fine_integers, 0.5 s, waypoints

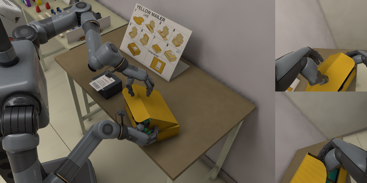R 530 -199 931, 79 52 -32, 43 -85 -30, 2, tips 17 40 121, 24 56 123, 6 61 124, -14 59 120. L 507 -82 1034, 7 -19 -98, -95 28 -12, 49, tips 16 -14 124, 27 -79 125, 6 -80 124, -16 -80 121. Base. Camera 278 -810 1833, 20 67 -72, 96 -29 0
52986,-19858,93139,-21917,-2748,-14249,237,1672,3968,12052,2433,5568,12252,560,6142,12361,-1365,5885,11995,50658,-8218,103446,18245,-24692,3009,4935,1643,-1374,12384,2652,-7943,12456,560,-7975,12447,-1553,-7990,12134,0,0,0

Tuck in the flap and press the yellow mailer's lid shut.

53073,-19891,92069,-21847,-2630,-13956,0,1945,5876,11207,2344,4704,11906,560,5573,12099,-1379,5834,12011,50366,-13470,101577,20006,-24530,615,4966,1651,-1343,12384,2668,-7958,12456,560,-7984,12443,-1573,-8011,12137,6,1,2
